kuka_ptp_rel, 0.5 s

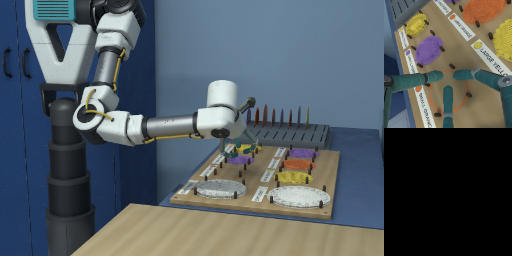R joints -40 -3 97 99 -89 96 -107, 1 -569 875, 76 -1 -65, -61 -39 -69, 18, tips 0 -15 199, 14 8 199, -13 8 200. Torso joints 386. Base. Camera -1578 -878 1300, 94 27 -22, 28 -96 0

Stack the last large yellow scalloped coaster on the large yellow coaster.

PTP_REL {A1 6.52, A2 7.30, A3 -7.74, A4 5.36, A5 -7.50, A6 -5.56, A7 -1.41}
GRIP(17.9)
